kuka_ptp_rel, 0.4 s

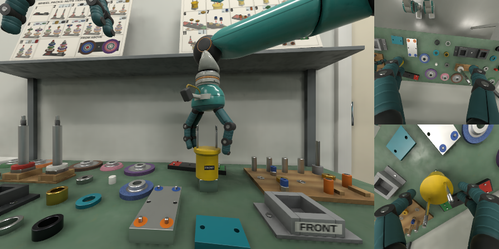R joints 129 47 -91 92 110 -81 22, 506 -39 108, 0 0 -100, 68 74 0, 83, tips 0 -51 146, 12 50 147, -12 50 147. L joints 152 81 -87 108 130 -106 -27, 379 211 320, 1 0 -100, 0 100 0, 126, tips 0 75 145, 12 -74 147, -12 -74 147. Torso joints 409. Base. Head 2 0. Camera 189 2 160, 100 3 0, 3 -100 0

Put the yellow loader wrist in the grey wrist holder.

R: PTP_REL {A1 -0.36, A2 -0.06, A3 -0.11, A4 0.05, A5 -0.31, A6 0.30, A7 0.01}
R: GRIP(74.3)
R: SET_thumb({thumb_x 0.0, thumb_y 6.1, thumb_z -0.1})
R: SET_index({index_x 0.0, index_y -4.4, index_z 0.0})
R: SET_middle({middle_x 0.0, middle_y -4.4, middle_z 0.0})
